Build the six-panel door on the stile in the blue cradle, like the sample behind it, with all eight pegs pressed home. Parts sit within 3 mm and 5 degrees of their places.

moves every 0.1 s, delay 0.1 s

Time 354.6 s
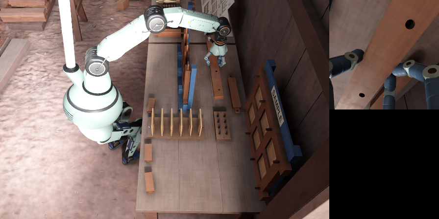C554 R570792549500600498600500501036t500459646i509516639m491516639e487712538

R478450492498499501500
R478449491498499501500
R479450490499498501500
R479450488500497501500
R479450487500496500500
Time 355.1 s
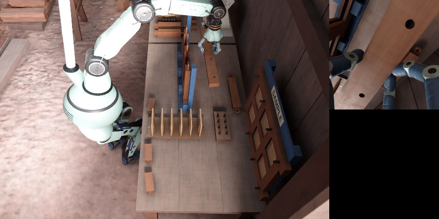C554 R559765544500600495600500503036t500459646i509516639m491516639e474696536

R478450488500495501500
R477451490501494501500
R474453494501494502500
R468456498500494502500
R461466505498496503500
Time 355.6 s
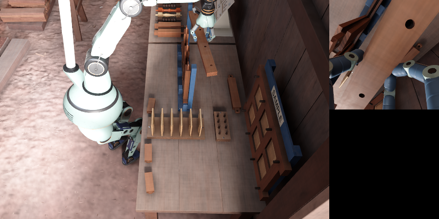C554 R546739539499600496599501513036t500459646i509516639m491516639e461686533

R456479513496499505500
R455496519494503505500
R455512522493506505500
R459526520493506504500
R464535517494505502500
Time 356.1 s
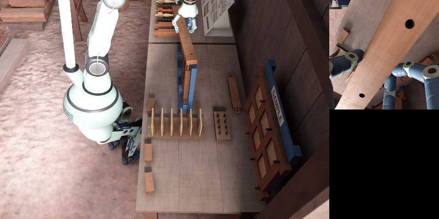C554 R522736547492599487599509510036t500459646i509516639m491516639e443677535

R471542514496504502500
R476545511498503502500
R481549508500502501500
R484550506502501501500
R488551503504500501500
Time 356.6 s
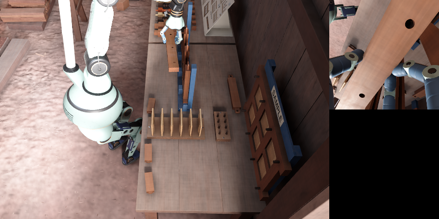C554 R508761552490598482599511504036t500459646i509516639m491516639e435675536

R490552501505500501500
R492552499506501500500
R492553497507501500500
R493551495507501499500
R494550493506502498500
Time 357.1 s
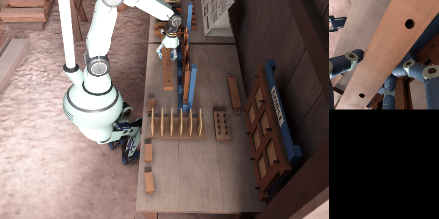C554 R502790552489599492599512504036t500459646i509516639m491516639e440677537

R496545492504502498500
R497538493503502499500
R498527496
R499518499
R500508500
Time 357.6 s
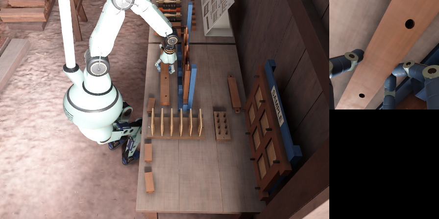C554 R501811549491600499600509501036t500459646i509516639m491516639e451681539

hold
hold
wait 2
R500500500
R500502500
R500504500501501501500
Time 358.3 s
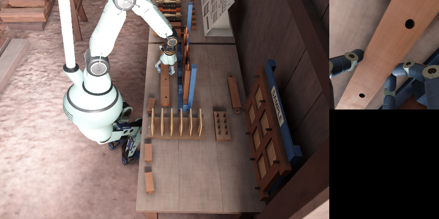C554 R501813549491600499600509501036t500459646i509516639m491516639e453682540

R500505500
R500505499
R500505499500500501500
R500505500
R500504500
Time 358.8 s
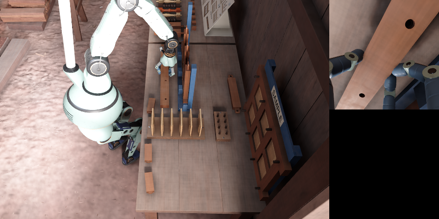C554 R501816549489599500599511500036t500459646i509516639m491516639e455684540

R500504500
R500505500
R500499500i490482491m510482491
hold
hold
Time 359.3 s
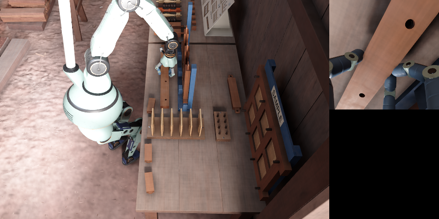C554 R501817549489599500599511500036t500459646i509516639m492516639e457684540

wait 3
R500500500t500528491i490487493m509486493
Rt500511498i497494498m503494498
Rt500499500i501500500m499500500
Rt500497500i503501500m497501500
Rt500496500i504502501m496502501
Rt500488500i524510505m476510505
Rt500486500i531509507m468509507
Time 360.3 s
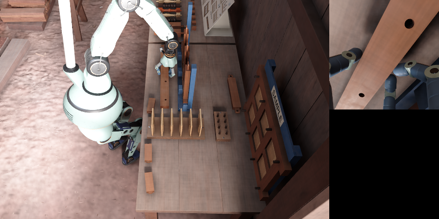C554 R501817549489599500599511500043t500455647i511519639m489519639e457684540

Rt500493500i526505506m474505506
Rt500503500
Rt500508500i505499501m495499501
Ri502499500m498499500
hold
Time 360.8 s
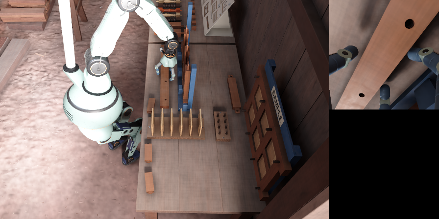C554 R501817549489599500599511500080t500450647i540524647m460525647e457684540

Ri501500500
hold
R500499500
R500492500
R500482500
R500475500
R500474500
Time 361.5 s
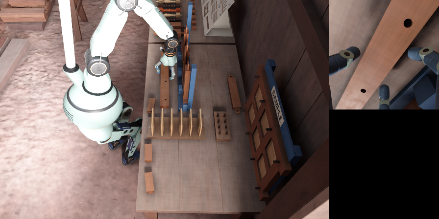C554 R501813549489599500599511500079t500452647i541524647m459524646e454683540

R500478500
R500485500
R500492500
hold
hold
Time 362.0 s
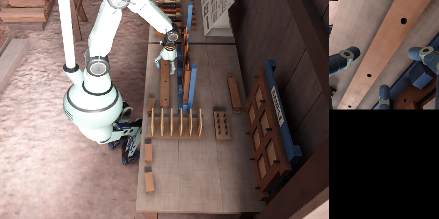C554 R501803549489599500599511500079t500452647i541524647m459524646e447679538

hold
R499487501499500499500t500505500i496497500m504497500
R499473502498500498500
R499460502497501498500t500505500
R501450501495502498500t500508498i490494498m510494498
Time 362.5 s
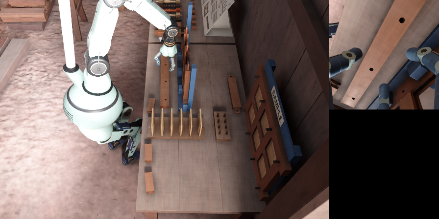C554 R501795550491600498600509500072t500456647i538522647m462522646e443677537

R503446500495502497500t500501500i499499500m501500500
R505445499495502496500
R508446498495502497500
R511447498496502497500
R515448498496502497500m499500500
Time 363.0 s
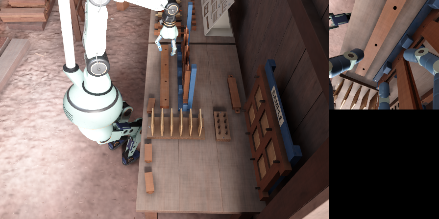C554 R504766549497599489600502496068t500458647i536521647m464521646e428673533

R518450498497502497500
R525453499498501498500
R532458498499500498500
R541469497499498498500
R548481496500498498500
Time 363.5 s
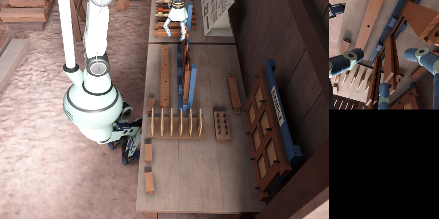C554 R517740548502599486600497494068t500458647i536521647m463521646e430673533

R551498493500499498500
R551513490500499497500
R548525488500499496500
R544532486500500496500
R541536486500501496500
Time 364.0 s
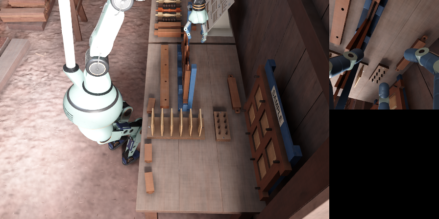C554 R543744543507599486600492496068t500458647i536521647m463521646e451681536

R539538485500501496500
R538540485500500497500
R539539484501499497500
R540539484502499497500
R539537483502499496500
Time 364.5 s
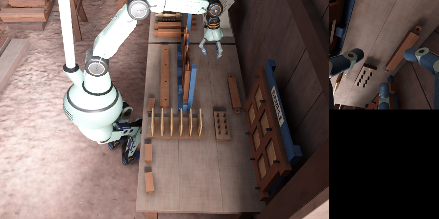C554 R564764535511598487599488495068t500458647i536521647m463521646e469692535

R540536481503498496500
R541534479504498497500
R540534478504497497500
R539534476504497496500
R536535475504496496500
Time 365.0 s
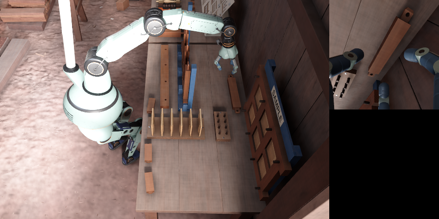C554 R586782525517598493599483498068t500458647i536521647m463521646e487709529

R533537475504496496500
R525538480504496496500
R515535487
R506527493501499498500
R502519498
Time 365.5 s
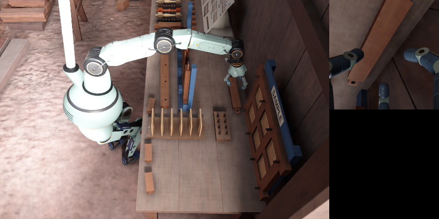C554 R599801515521598500598479502068t500458647i536521647m463521646e498730521

R501510500
hold
hold
hold
R500509498
R500519496
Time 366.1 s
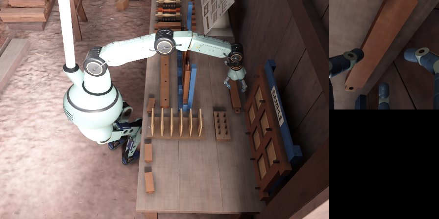C554 R599804515522597501597478502068t500458647i536521647m463521646e499731520

R500524496500500501500
R500524498
R500520499
R500514500
R500507500
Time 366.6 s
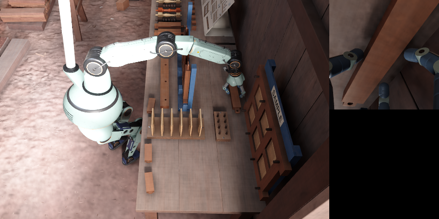C554 R599815514522598501598478502068t500458647i536521647m463521646e501736520

hold
hold
Rt500505500i496498500m504498500
hold
Ri496498500m504498500
Rt500499500i496497500m504498500
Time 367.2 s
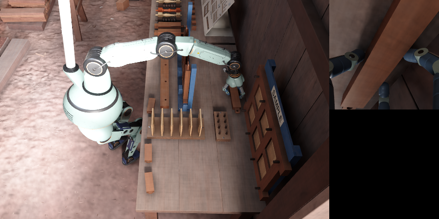C554 R599817514521598501598479502064t500460647i534520647m465520646e501736520

Rt500499500i496497500m504497500
Ri496497500m504497500
Rt500506499i493495498m506496498
Rt500519495i478487491m521487492
Rt500531489i466480481m534480482
Rt500534486i466478478m534478479
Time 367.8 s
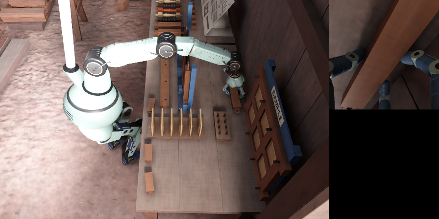C554 R599817514521598501598479502053t500461646i527518646m473518645e501736520

Rt500536485i474479482m526479482
Rt500536485i482480486m518480486
Ri487480489m513480489
Ri487480488m513480488
hold
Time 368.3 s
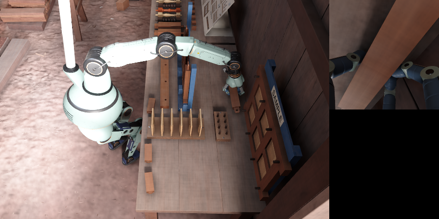C554 R599817514521598501598479502032t500462646i506516639m493516640e501736520

hold
R500487500i487479486m513479486
R498476502498499501500
R490475510494495504500
R482482518490491507500
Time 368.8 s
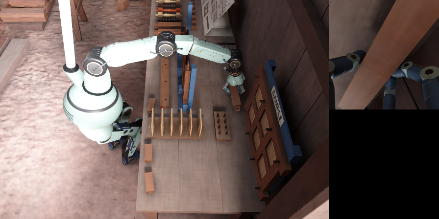C554 R599812514521598500598479503032t500462646i506516640m493516640e500734520

R479489520487489508500
R479492518487488508500
R479493516487488508500
R481493515487489507500
R482492514486488507500i488478486m513478486
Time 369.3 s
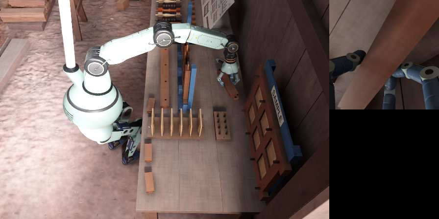C554 R588806523510598481597495526032t500462646i506516640m493516640e496726531

R482490513486488507500
R483489512487488507500
R485487511487487506500
R486487510487487506500
R487486510487487505500
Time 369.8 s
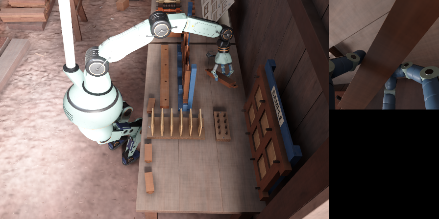C554 R578800529506591459587515547032t500462646i506516640m494516640e492720540

R489485509487487505500
R490483508487487505500
R491482508487487505500
R493481508488486505500i488477486m512477486
R494481508488486506500
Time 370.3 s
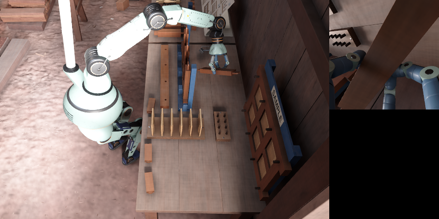C554 R573791533511579440571536561032t500462646i506516640m494516640e486714548

R495481507488486505500
R496480507489486505500
R496479507489486506500
R497479507489486506500
R497479507489486506500
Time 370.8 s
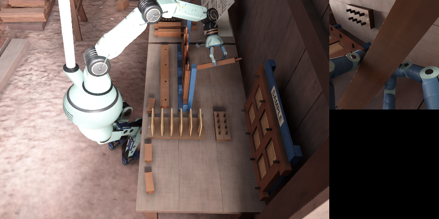C554 R570780536522567429548556567032t500462646i506516640m493515640e480709552

R497479507488486506500
R497478508489486506500
R496478509489486507500
R496478508489487507500
R496478509489487507500
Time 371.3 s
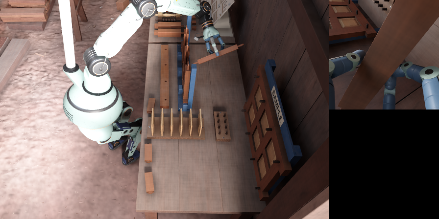C554 R569768540535555424523574563032t500462646i506516640m493515640e473702554

R495478510488487507500
R493478511488486507500i489476486
R492479511489487507500
R490479511489487507500
R489478513488487507500
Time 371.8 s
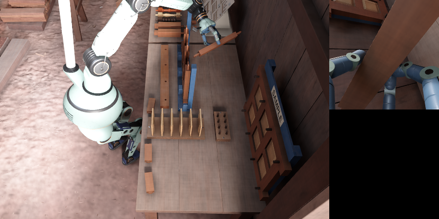C554 R566756546548544424497587549032t500462646i506516640m494515640e466696554

R487479514488487507500
R486480514488487506500
R485481513487487506500
R484482513487487506500
R483484514487488506500m511477486
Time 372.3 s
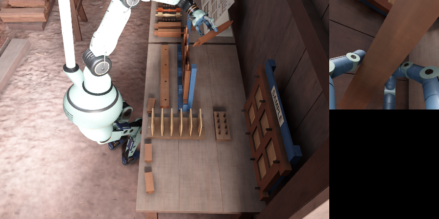C554 R560745553562533429477594524032t500462646i506516640m493515640e455688553

R483485514487488506500
R484488513487488506500
R484490512486488505500
R484492512486489505500
R484493512486489505500
